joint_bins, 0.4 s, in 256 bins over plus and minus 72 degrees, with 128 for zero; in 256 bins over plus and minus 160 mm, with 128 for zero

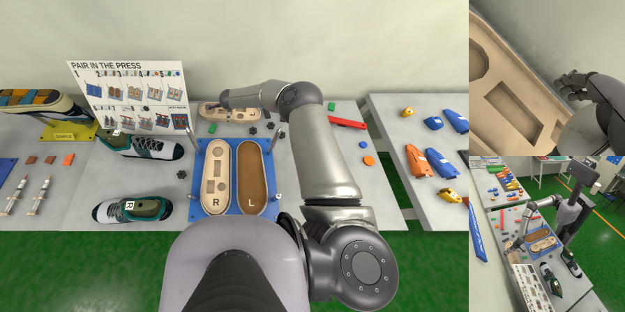R joints 97 0 40 64 -108 -39 92, 629 24 835, 2 0 -100, 100 -9 2, 81, tips 12 -23 95, 18 102 96, 3 102 97, -11 103 94. Torso joints 793. Base. Head 0 66. Camera 111 -1 1442, 41 0 -91, 0 -100 0

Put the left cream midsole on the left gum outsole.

126 127 127 126 128 129 129 255 128 128 128 128 128 128 128 128 128 128 128 128 128 128 128 128 128 128
